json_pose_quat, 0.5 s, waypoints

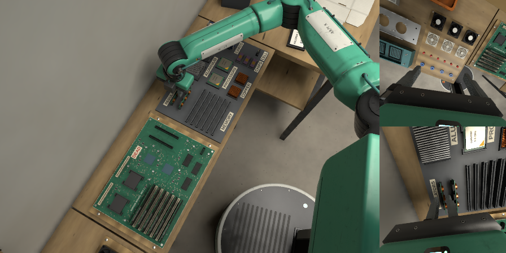R 577 -353 27, 0 0 -100, -97 23 0, 20. L 511 333 224, 0 0 -100, 0 -100 0, 110. Base. Camera 399 97 981, 10 -33 -94, -96 -27 0
{"right": {"position": [0.577, -0.353, 0.027], "rotation": [0.000, 0.622, -0.783, 0.003], "gripper": 0.020}, "left": {"position": [0.511, 0.333, 0.224], "rotation": [0.000, -1.000, 0.000, 0.001], "gripper": 0.110}, "base": [0.000, 0.000, 0.000]}

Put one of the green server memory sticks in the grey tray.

{"right": {"position": [0.575, -0.276, 0.064]}, "left": {"position": [0.510, 0.333, 0.224]}}
